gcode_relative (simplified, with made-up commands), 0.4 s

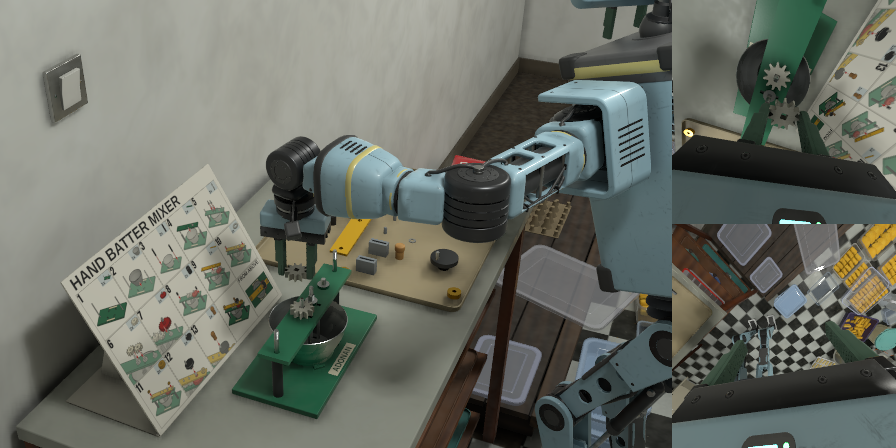R 383 -347 346, 0 0 -100, 0 -100 0, 110. L 283 695 176, 0 0 -100, 80 60 0, 40. Base. Camera -730 1453 1067, 65 -54 -53, -64 -77 1

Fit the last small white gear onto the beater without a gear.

T2 G91 G1 X-0.1 Y0.6 Z-3.3 A0.0 B0.0 C0.0 S31.7
